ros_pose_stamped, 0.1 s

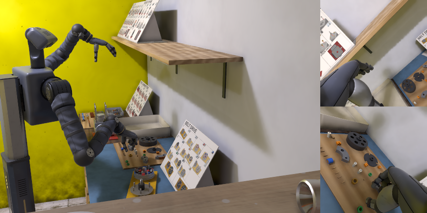R 453 -209 881, 6 1 -100, 100 4 6, 14, tips 15 26 124, 15 67 125, 6 44 74, -10 40 66, -22 39 60. L 469 71 1373, 25 -5 -97, -85 46 -24, 96, tips 15 12 123, 21 -106 124, 4 -106 125, -13 -107 122, -28 -104 102. Camera -461 -1789 1609, 56 79 -26, 81 -58 -1
right_pose: {position: {x: 0.4526, y: -0.2086, z: 0.8815}, orientation: {x: 0.692, y: 0.721, z: 0.023, w: 0.016}}
right_gripper: {position: 0.0139}
right_thumb: {thumb_x: 0.0149, thumb_y: 0.0263, thumb_z: 0.1243}
right_index: {index_x: 0.0153, index_y: 0.0669, index_z: 0.1253}
right_middle: {middle_x: 0.0061, middle_y: 0.0436, middle_z: 0.0745}
right_ring: {ring_x: -0.0100, ring_y: 0.0402, ring_z: 0.0662}
right_little: {little_x: -0.0217, little_y: 0.0391, little_z: 0.0597}
left_pose: {position: {x: 0.4695, y: 0.0708, z: 1.3730}, orientation: {x: -0.512, y: 0.850, z: -0.088, w: 0.093}}
left_gripper: {position: 0.0960}
left_thumb: {thumb_x: 0.0151, thumb_y: 0.0120, thumb_z: 0.1231}
left_index: {index_x: 0.0211, index_y: -0.1057, index_z: 0.1242}
left_middle: {middle_x: 0.0040, middle_y: -0.1063, middle_z: 0.1253}
left_ring: {ring_x: -0.0125, ring_y: -0.1069, ring_z: 0.1216}
left_little: {little_x: -0.0282, little_y: -0.1044, little_z: 0.1022}

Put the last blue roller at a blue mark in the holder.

right_pose: {position: {x: 0.4649, y: -0.1557, z: 0.8816}, orientation: {x: 0.730, y: 0.684, z: 0.017, w: 0.013}}
right_gripper: {position: 0.0144}
right_thumb: {thumb_x: 0.0150, thumb_y: 0.0260, thumb_z: 0.1243}
right_index: {index_x: 0.0152, index_y: 0.0668, index_z: 0.1253}
right_middle: {middle_x: 0.0060, middle_y: 0.0440, middle_z: 0.0745}
right_ring: {ring_x: -0.0100, ring_y: 0.0402, ring_z: 0.0665}
right_little: {little_x: -0.0214, little_y: 0.0391, little_z: 0.0600}
left_pose: {position: {x: 0.4694, y: 0.0709, z: 1.3729}, orientation: {x: -0.512, y: 0.850, z: -0.088, w: 0.092}}
